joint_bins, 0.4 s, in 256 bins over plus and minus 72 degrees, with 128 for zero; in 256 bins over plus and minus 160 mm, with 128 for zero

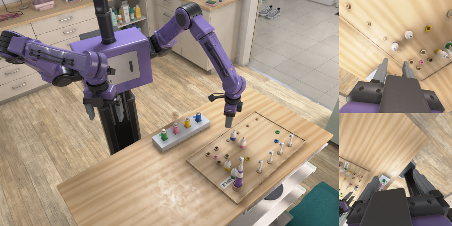R joints 152 29 46 94 109 104 -137, 474 -159 366, 0 0 -100, -57 -82 0, 94. L joints 141 8 -13 97 17 -51 40, 511 367 124, 0 0 -100, 69 -72 0, 42. Torso joints 787. Base. Camera 1244 -270 1004, -69 32 -65, 46 89 -5

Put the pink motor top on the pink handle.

129 129 128 129 128 128 128 255 110 130 128 100 136 115 145 115 128 128 128 128
